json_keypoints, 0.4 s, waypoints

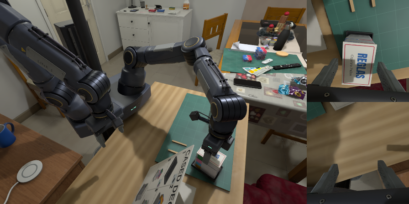R 353 -149 178, 0 0 -100, 10 -99 0, 72. L 625 86 120, 0 0 -100, -9 100 0, 72. Base. Camera 726 -254 647, -57 48 -67, 67 74 -5
{"right": {"points": [352.9, -148.5, 297.9, 347.8, -103.0, 177.7, 357.4, -195.0, 178.1]}, "left": {"points": [625.2, 85.9, 239.7, 621.0, 131.7, 119.7, 629.4, 40.2, 119.6]}, "base": [0.0, 0.0, 0.000]}

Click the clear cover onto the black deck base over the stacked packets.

{"right": {"points": [352.9, -148.7, 297.9, 347.8, -103.4, 177.6, 357.3, -195.3, 178.1]}, "left": {"points": [610.6, 123.7, 283.6, 586.9, 184.4, 163.7, 634.0, 63.3, 163.5]}}
